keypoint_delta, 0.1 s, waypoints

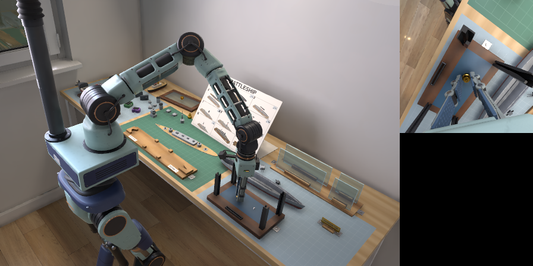R 190 891 947, 0 100 0, -2 0 100, 23. Base. Camera 936, 2 55 84, 100 -4 0

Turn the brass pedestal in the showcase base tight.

R499501499496499504502500491 B500500500
